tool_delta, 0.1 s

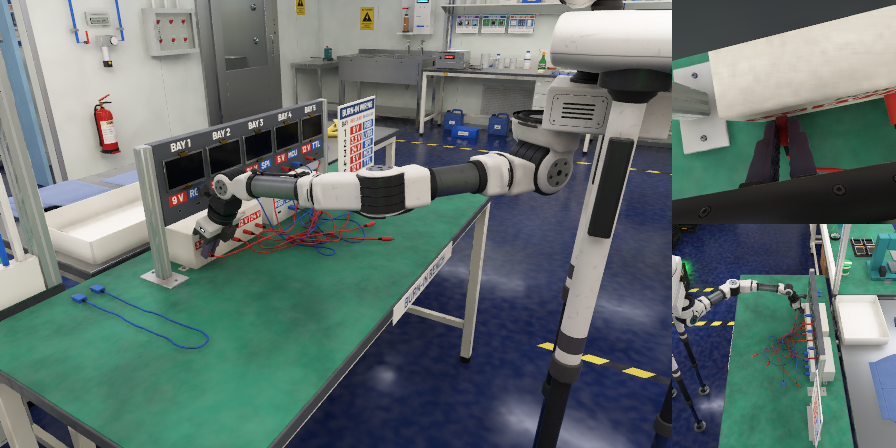R -327 542 1093, -40 88 24, 51 -1 86, 10. Base. Camera 587, 0 39 92, 100 1 0

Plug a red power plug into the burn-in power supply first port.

R499500501500503500490 B500500500
